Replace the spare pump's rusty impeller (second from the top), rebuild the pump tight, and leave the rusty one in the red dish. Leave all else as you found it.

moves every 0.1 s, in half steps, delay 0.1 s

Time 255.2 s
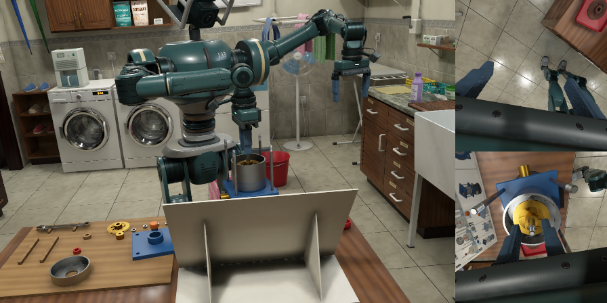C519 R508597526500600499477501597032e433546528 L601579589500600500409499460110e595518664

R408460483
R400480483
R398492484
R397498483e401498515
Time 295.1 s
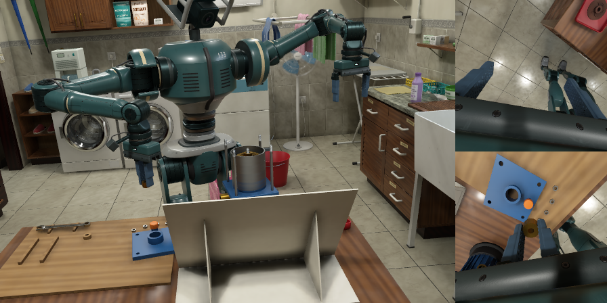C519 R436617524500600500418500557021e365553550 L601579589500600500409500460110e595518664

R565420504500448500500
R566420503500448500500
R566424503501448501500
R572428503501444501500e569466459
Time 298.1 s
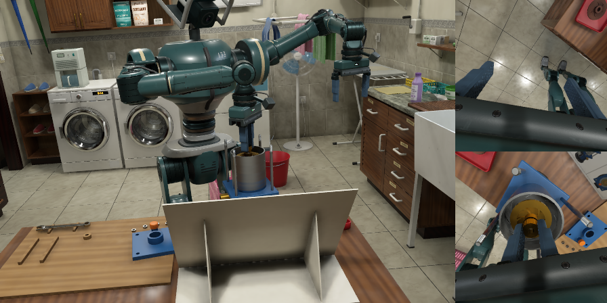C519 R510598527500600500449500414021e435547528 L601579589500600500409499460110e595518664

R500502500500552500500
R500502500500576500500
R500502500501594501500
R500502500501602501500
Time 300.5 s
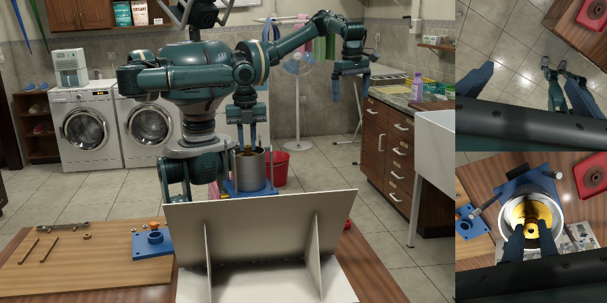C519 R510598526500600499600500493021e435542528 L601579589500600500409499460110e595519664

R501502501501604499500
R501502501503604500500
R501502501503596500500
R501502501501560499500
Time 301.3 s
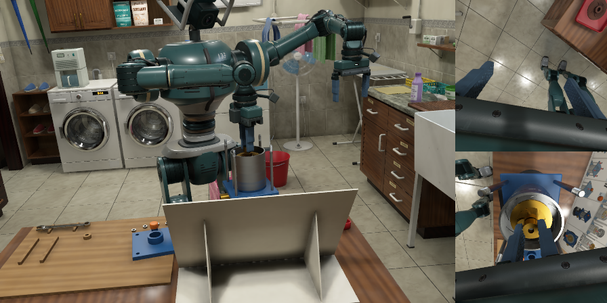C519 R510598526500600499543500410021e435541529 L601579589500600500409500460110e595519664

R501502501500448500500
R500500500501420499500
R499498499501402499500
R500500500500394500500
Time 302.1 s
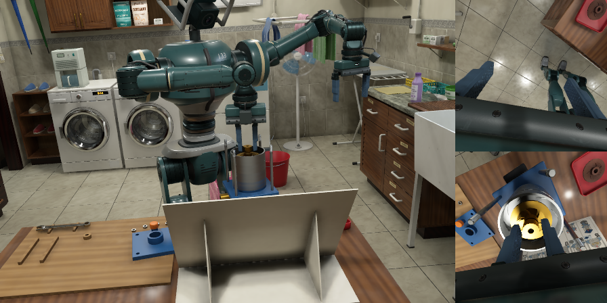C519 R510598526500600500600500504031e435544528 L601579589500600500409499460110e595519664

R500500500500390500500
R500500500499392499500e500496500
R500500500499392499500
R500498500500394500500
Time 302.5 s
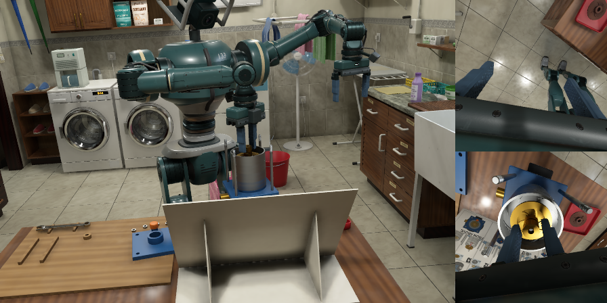C519 R510598527500600500566500575031e435544528 L601579589500600500409499460110e595519664

R500500500500394500500
R500500500500390500500
R500500500500390500500
R500500500499394499500
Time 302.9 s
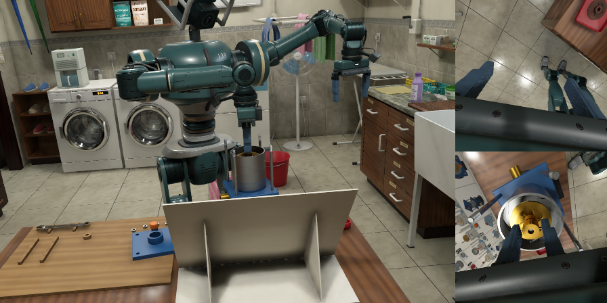C519 R510598527500600500491500600031e435545528 L601579589500600500409499460110e595519664

R500500500499394499500
R500500500500392500500
R500500500500392500500
R500500500500392500500
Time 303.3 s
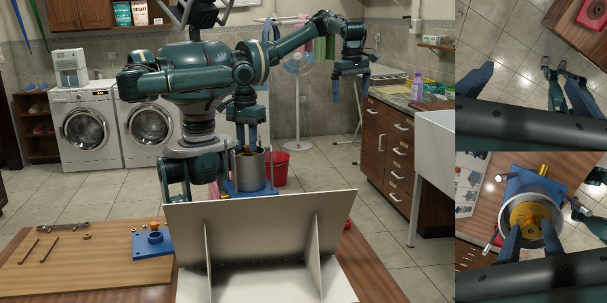C519 R510598527500600500422500562031e435546528 L601579589500600500409500460110e595519664

R500500500500394500500
R500500500500392500500
R500500500500390500500e500496500
R500500500500392500500
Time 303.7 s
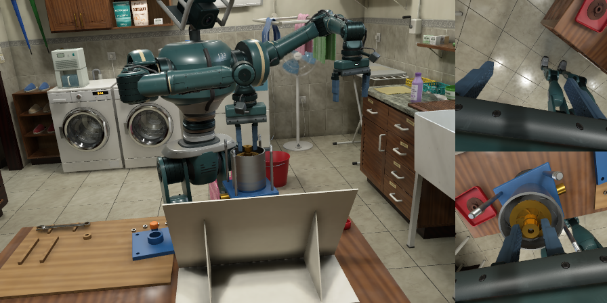C519 R510598527500600500401500486031e435547528 L601579589500600500409499460110e595519664

R500500500499394499500
R500500500499392499500
R500500500500400500500
R500500500500438500500
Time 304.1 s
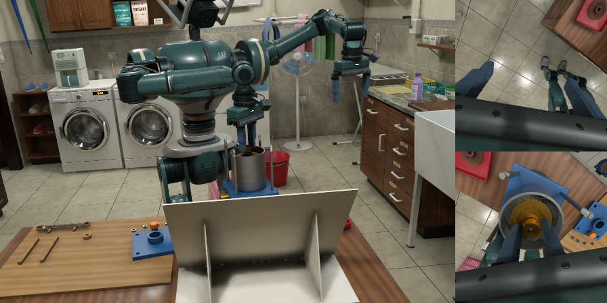C519 R510598527500600500442500418031e435547528 L601579589500600500409500460110e595518664

R500500500500476500500
hold
hold
R500500500500526500469
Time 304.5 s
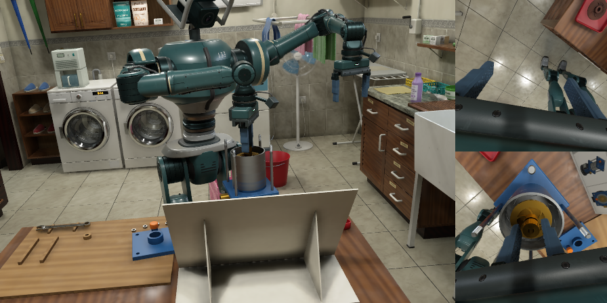C519 R510598527500600500468500405031e435547528 L601579589500600500409499460110e595518664

R500500500500552500500
R500500500500578500500
R500500500501598501500
R500500500501606501500
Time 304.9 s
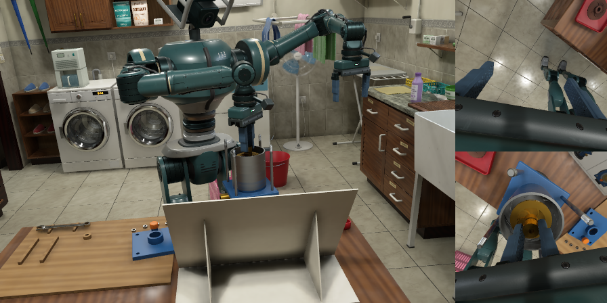C519 R510598527500600500436500423022e435547528 L601579589500600500409499460110e595518664

R500500500500606500500
R500500500500606500500
R500500500501608501500
R500500500501610501500
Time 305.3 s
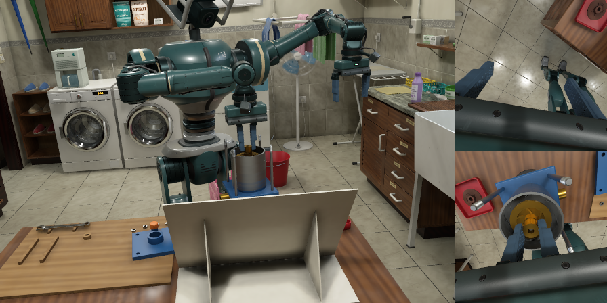C519 R510598527500600500400500491022e435547528 L601579589500600500409499460110e595518664

R500500500500608500500e500492500
R500500500500608500500
R500500500501610501500
R500500500501608501500
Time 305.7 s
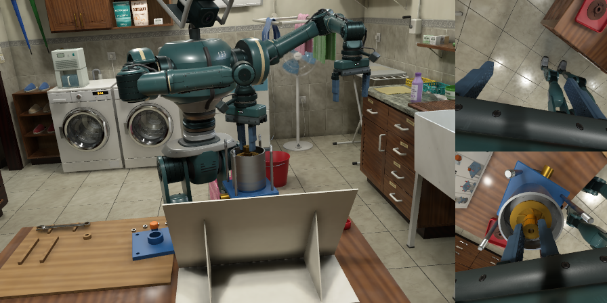C519 R510598527500600500426500567022e435546528 L601579589500600500409500460110e596518664

R500500500501608501500
R500500500501608501500
R500500500500608500500
R500500500500610500500
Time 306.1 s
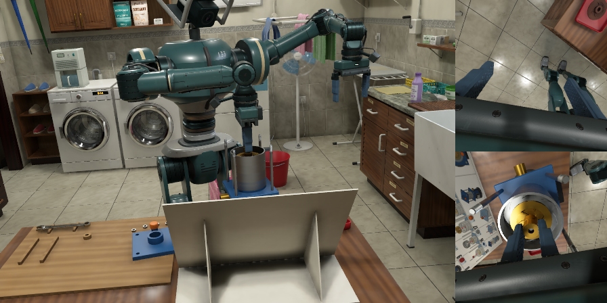C519 R510598527500600500497500600022e435545528 L601579589500600500409500460110e596518664

R500500500501608499500
R500500500500606500500e499488501
R500500500501608501500
R500500500503610500500
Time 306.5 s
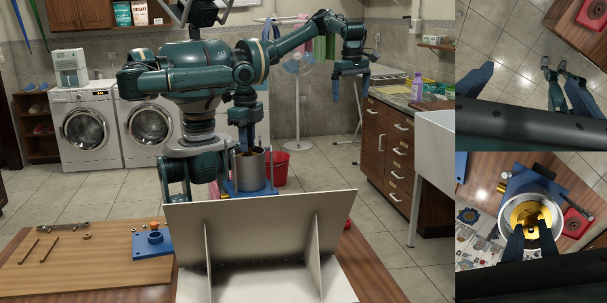C519 R510598526500600499570501571022e435544528 L601579589500600500409499460110e595518664

R500500500500608500500
R500500500500610500500
R500500500500608500500
R500500500500608500500
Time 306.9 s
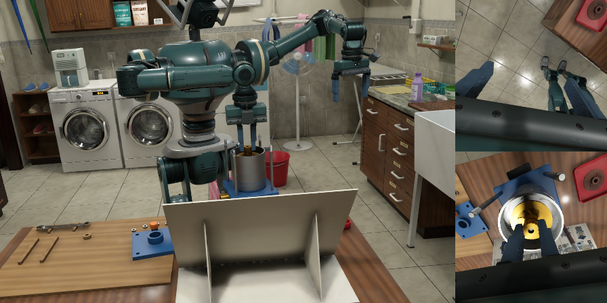C519 R510598526500600500600500497022e435543528 L601579589500600500409499460110e595518664

R500500500500608500500
R500500500501606501500
R500500500501600501500
R500500500500564500500
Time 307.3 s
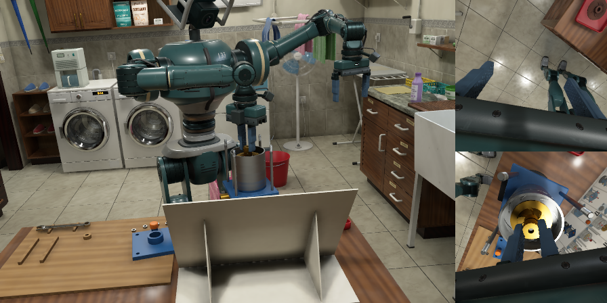C519 R510598526500600500567500426022e435542528 L601579589500600500409500460110e595518664

hold
hold
hold
R500500500500476500510
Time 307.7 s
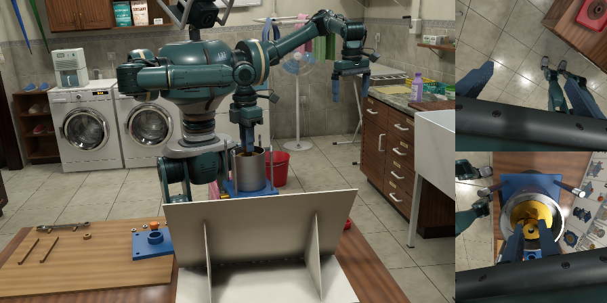C519 R510598526500600500543500410022e435541528 L601579589500600500409500460110e595518664

R500500500500448500509
R500500500500422500500
R500500500500402500500
R500500500500394500500
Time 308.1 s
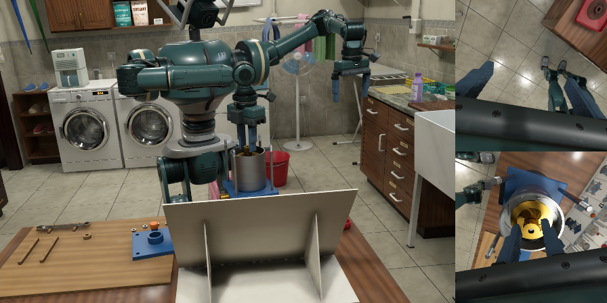C519 R510598526500600500572500430031e435542528 L601579589500600500409500460110e595518664

R500500500500392500500
R500502500500392500500
R500502500500392500500
R500500500499392499500
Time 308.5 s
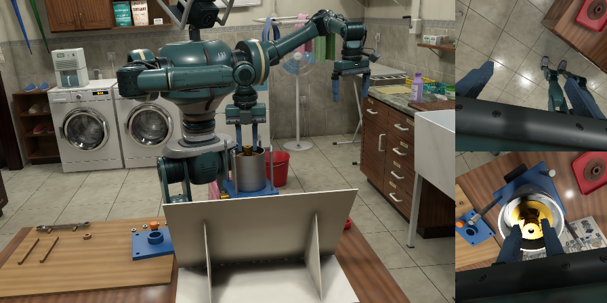C519 R510598526500600500600500503031e435544528 L601579589500600500409500460110e595518664

R500498500499392499500
R500500500500392500500
R500500500500392500500
R500500500500392500500
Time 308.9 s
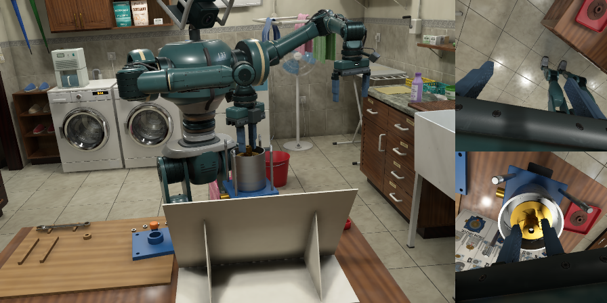C519 R510598526500600500566500575031e435545528 L601579589500600500409500460110e595518664

R500500500500392500500e497498500
R500500500500394500500
R500500500500392500500
R500500500500392500500
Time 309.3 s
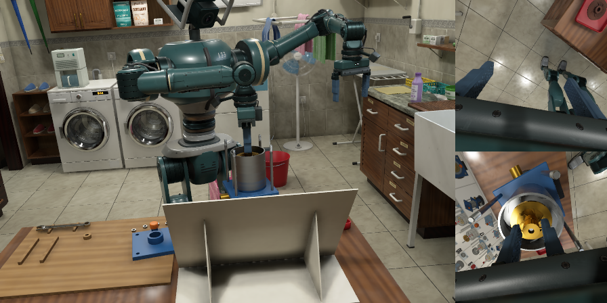C519 R510598526500600500491500600031e435545528 L601579589500600500409500460110e595518664

R500500500501390499500
R500500500501392499500
R500500500499394499500
R500500500499392499500
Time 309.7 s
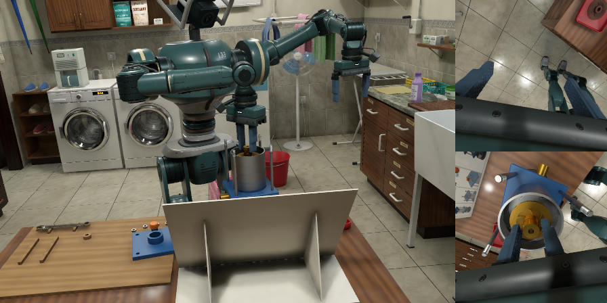C519 R510598527500600501422500562031e435546528 L601579589500600500409500460110e595518664

R500500500500392500500
R500500500500392500500
R500500500499394499500
R500500500499394499500
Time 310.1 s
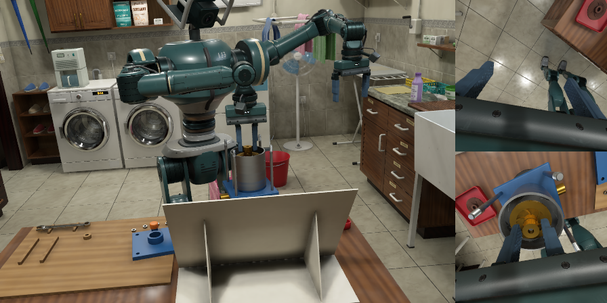C519 R510598527500600500401500486031e435547528 L601579589500600500409499460110e595518664

R500500500500392500500
R500500500499390501500
R500500500500400500500
R500500500500436500500
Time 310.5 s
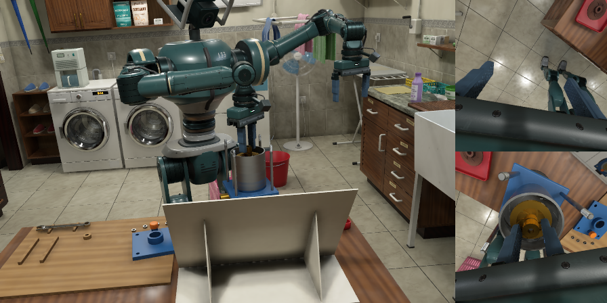C519 R510598526500600500442500419031e435547528 L601579589500600500409499460110e595518664

hold
hold
hold
R500500500500524500469
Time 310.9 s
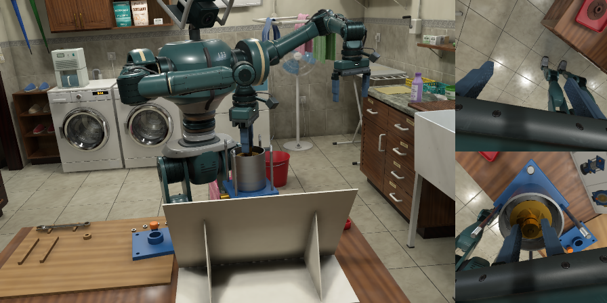C519 R510598526500600500467500406031e435548528 L601579589500600500409499460110e595518664

R500500500500552500500
R500500500500578500500e500494500
R500500500500598500500
R500500500500606500500
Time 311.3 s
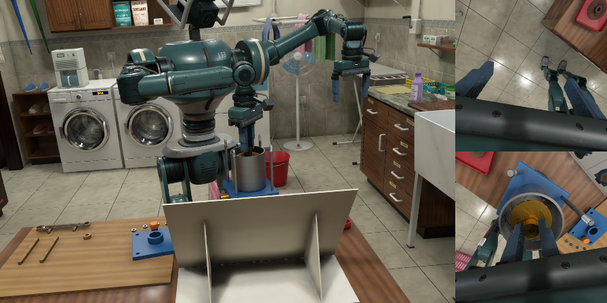C519 R510598527500600500436500423023e435547528 L601579589500600500409500460110e595518664

R500500500501608501500
R500500500501608501500
R500500500500608500500
R500500500500608500500
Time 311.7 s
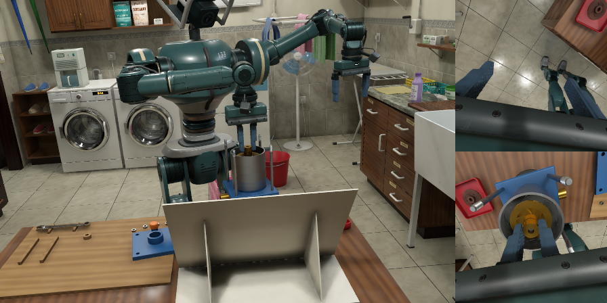C519 R510598527500600500400500492023e435547528 L601579589500600500409500460110e595518664

R500500500501608501500
R500500500501608501500e501490501
R500500500501610501500
R500500500501610501500
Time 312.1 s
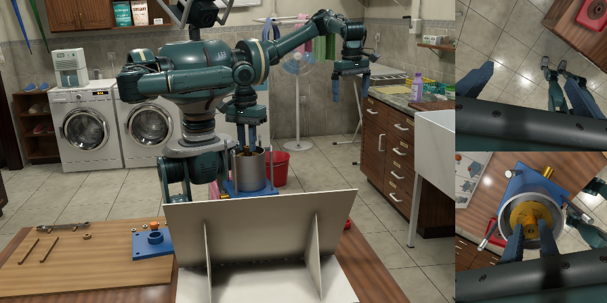C519 R510598527500600500425500567023e435546528 L601579589500600500409500460110e595519664

R500500500501608501500
R500500500501606501500
R500500500501608501500
R500500500501608499500
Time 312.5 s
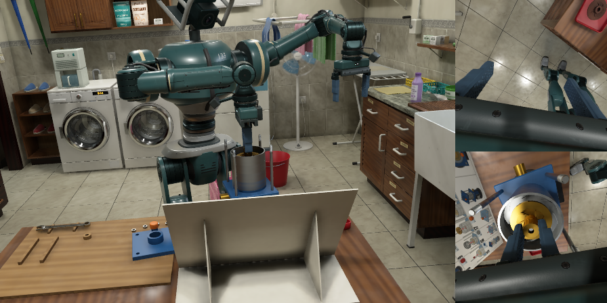C519 R510598526500600499498501600023e435545528 L601579589500600500409499460110e595519664

R500500500501608499500
R500502500503608500500
R500502500503608500500
R500500500500608500500
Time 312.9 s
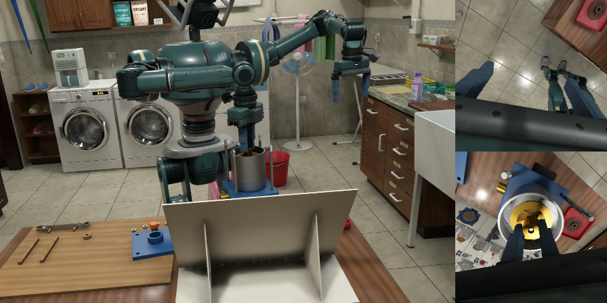C519 R510598526500600499571500571023e435544528 L601579589500600500409499460110e595519664

R500500500500608500500
R500500500501608499500
R500500500501608499500
R500502500501610501500
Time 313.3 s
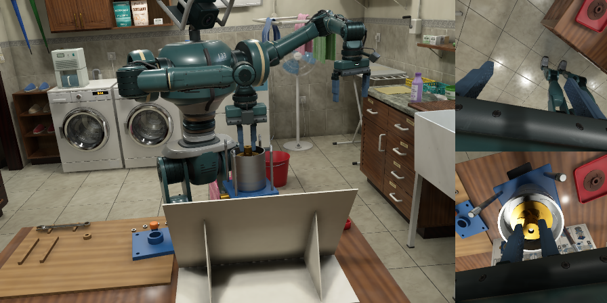C519 R510598526500600499600500498023e435543528 L601579589500600500409499460110e595519664

R500502500501608501500
R500502500500610500500
R500502500501602501500
R500502500503562500500
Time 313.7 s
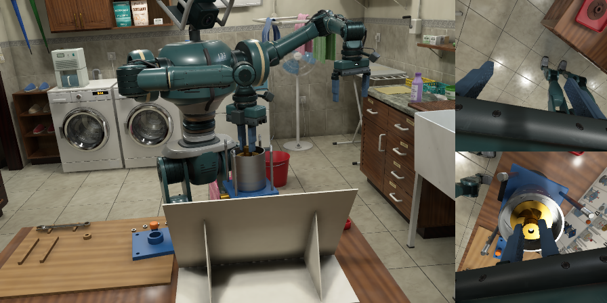C519 R510599526500600499566500425023e435542528 L601579589500600500409500460110e595519664

R500500500501522499500
hold
hold
R500500500500476500510
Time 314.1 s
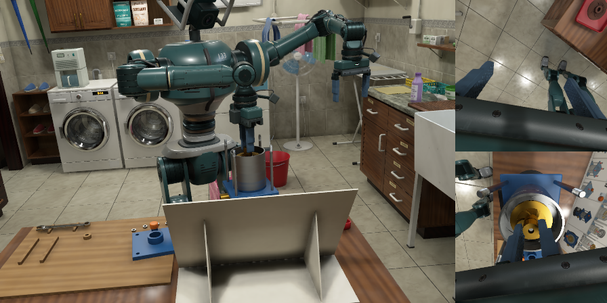C519 R510599526500600500543500410023e435542528 L601579589500600500409499460110e595519664

R500500500500448500508
R500500500500420500500
R500500500500402500500
R500500500500394500500
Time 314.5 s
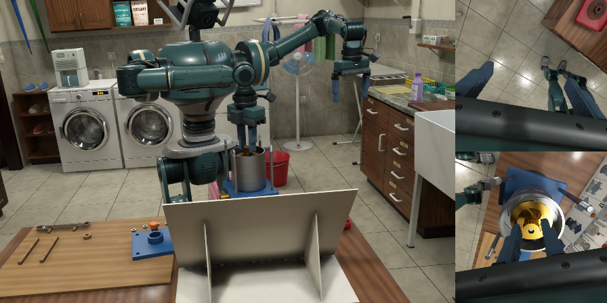C519 R510599526500600500571500430031e435543528 L601579589500600500409499460110e595519664

R500500500500392500500
R500502500500392500500
R500500500500392500500e500496500
R500500500500390500500
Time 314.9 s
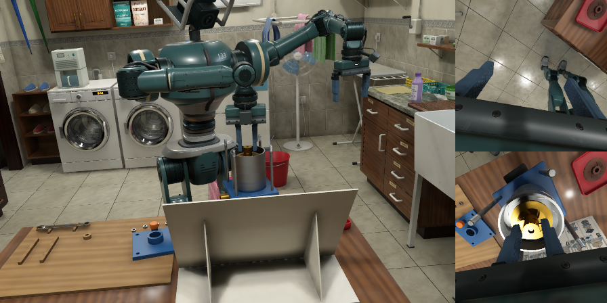C519 R510599526500600500600500503031e435544528 L601579589500600500409499460110e595519664

R500500500500392497500
R500502500500392497500
R500498500499394499500
R500500500499392501500
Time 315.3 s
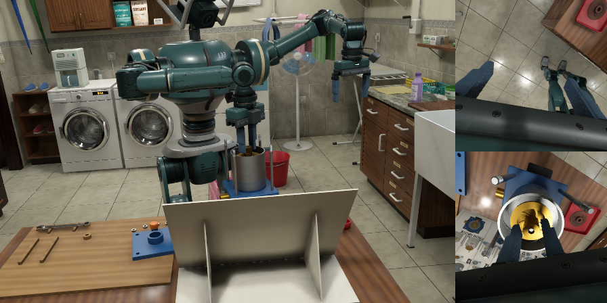C519 R510599526501600500567500575031e435544528 L601579589500600500409500460110e595518664

R500500500500390500500
R500500500500390500500
R500500500500392500500
R501500501500392500500
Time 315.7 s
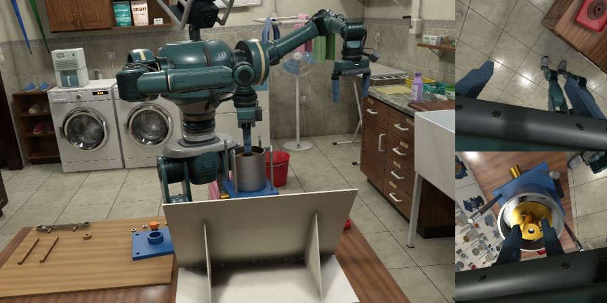C519 R510599526500600500492500600031e435545528 L601579589500600500409499460110e595518664

R500500500500392500500
R500500500499392499500
R500500500499392499500
R500500500500392500500
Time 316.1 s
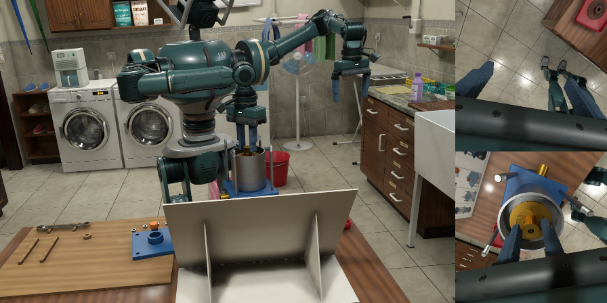C519 R510599527500600500422500562031e435546528 L601579589500600500409499460110e595518664

R500500500500394500500
R500500500500394500500
R499500499500392500500
R500500500500392500500
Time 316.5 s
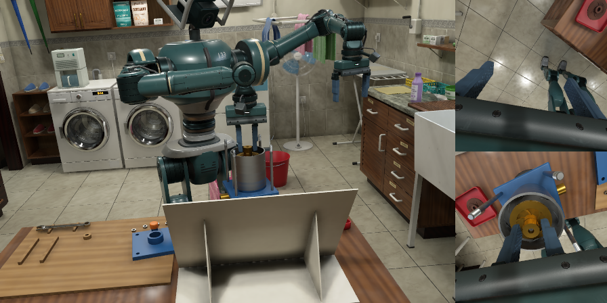C519 R510599527500600500401500486031e435547528 L601579589500600500409499460110e595518664

R500500500500394500500
R500500500500392500500
R500500500500398500500e500496500
R500500500500436500500
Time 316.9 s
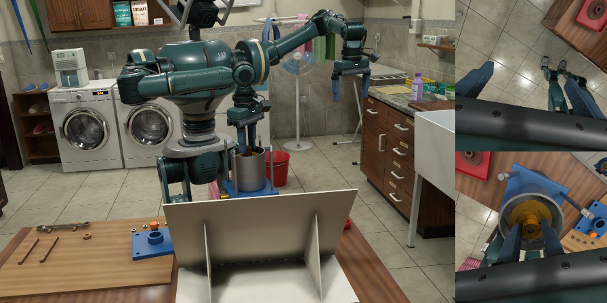C519 R510599527500600500442500419031e435548528 L601579589500600500409499460110e595518664

hold
R500502500
R500500500500500500500
hold
R500500500500504500469
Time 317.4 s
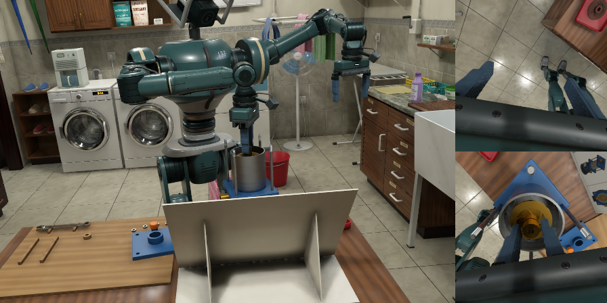C519 R510599527500600500467500406031e435547528 L601579589500600500409499460110e596518664

R500500500500524500500
R500500500500550500500
R500500500500578500500
R500500500500596500500
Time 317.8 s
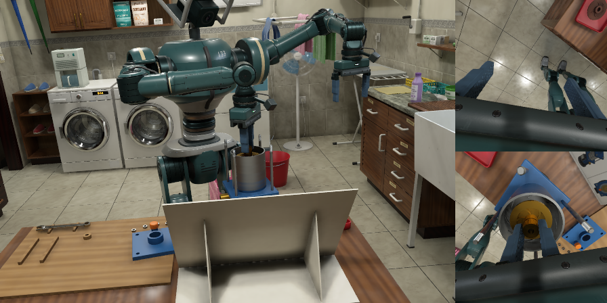C519 R510599527500600500450500414023e435547528 L601579589500600500409499460110e596518664

R500500500500606500500
R500500500500608500500
R500500500500610500500
R500500500501608501500
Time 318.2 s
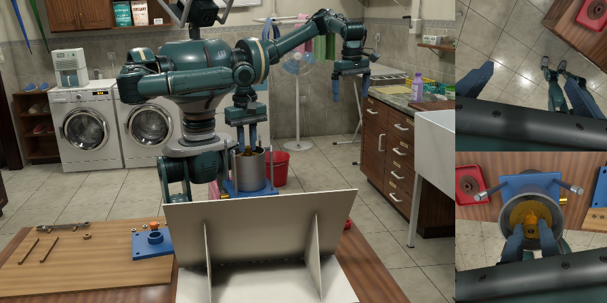C519 R510599527500600500404500472023e435547528 L601579589500600500409499460110e596518664

R500500500501608501500e501490501
R500500500501610501500
R500500500501608501500
R500500500501608501500
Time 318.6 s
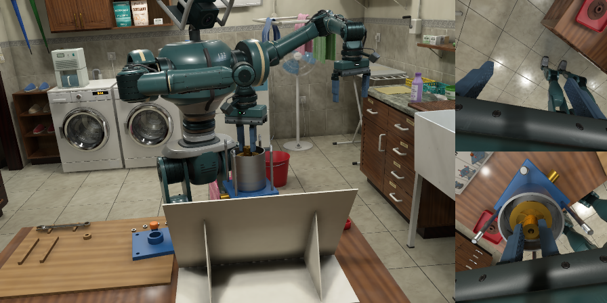C519 R510599527500600500414500551023e435546528 L601579589499600500409499460110e595519664

R500500500501606501500
R500500500501608501500
R500500500501608501500
R500500500501608501500
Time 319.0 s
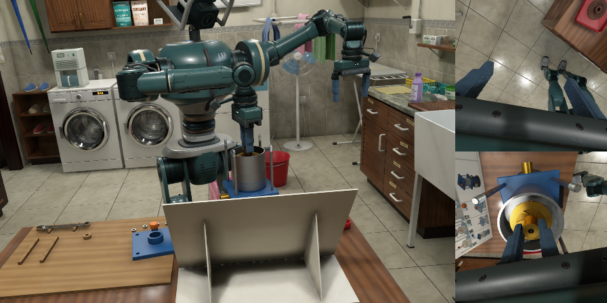C519 R510599526500600499477501597023e435545528 L601579589500600500409500460110e595519664

R500500500503608500500
R500500500503610500500
R500500500501610499500
R500500500500610500500
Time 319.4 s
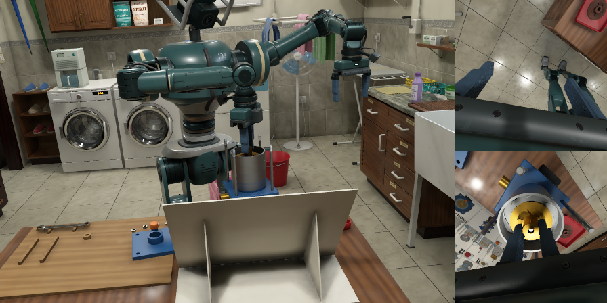C519 R510599526500600500555500584023e435545528 L601579589500600500409500460110e595519664

R500500500500610500500
R500500500501610499500
R500500500501608499500
R500500500503608500500
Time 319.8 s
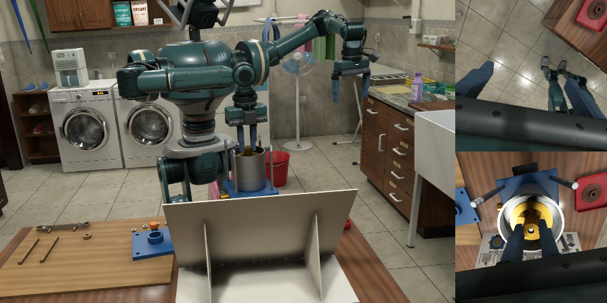C519 R510599526500600499599500517023e435544528 L601579589500600500409499460110e595519664

R500500500503608500500
R500500500500608500500
R500500500500608500500
R500500500501602501500
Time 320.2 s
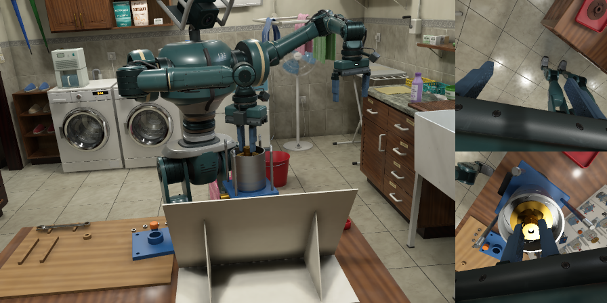C519 R510599526500600500580500441023e435543528 L601579589500600500409500460110e595519664

R500500500501562501500
R500500500500522500500
hold
hold
